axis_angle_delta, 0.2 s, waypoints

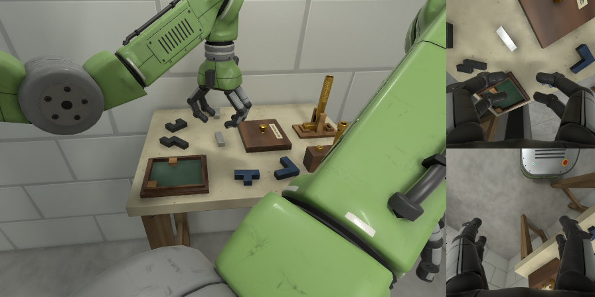R 393 -236 107, 0 0 -100, 0 100 0, 126, tips 18 -74 147, 18 74 147, -18 74 147, -18 -74 147. L 485 110 107, 0 0 -100, 25 -97 0, 44, tips 18 30 130, 18 -30 131, -18 -30 131, -18 30 131. Base. Camera 112 -220 383, 62 53 -58, 65 -76 0

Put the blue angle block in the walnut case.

right position: 0.0 0.0 0.0
left position: 0.3 -0.7 -0.4; gripper: 4.4; thumb: 0.0 0.1 0.0; index: 0.0 0.0 0.0; middle: 0.0 0.0 0.0; ring: 0.0 0.0 0.0
base: 0.0 0.0 0.0
